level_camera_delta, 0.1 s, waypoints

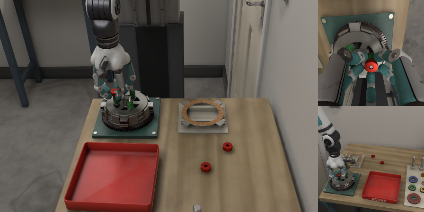R -154 612 906, 0 100 0, -49 0 87, 31, tips 0 -23 147, 21 -7 146, 14 19 147, -14 19 146, -22 -7 147. Base. Camera 1562, -3 59 80, 100 5 0

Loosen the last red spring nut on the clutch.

R500499500500522500499t500502500i499501501m499499500r501499501l502500500 B500500500
